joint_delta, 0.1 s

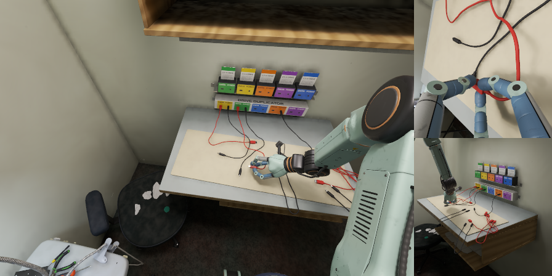R joints 14 42 117 84 45 21, 472 57 877, 28 64 -72, -26 -67 -69, 12, tips 0 -21 147, 7 -4 140, -13 3 144. Torso joints 306. Base. Head 8 50. Camera 46 221 1555, 64 9 -77, 14 -99 0

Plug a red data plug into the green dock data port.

R505522452384518543499t500500500i480501488m521494489
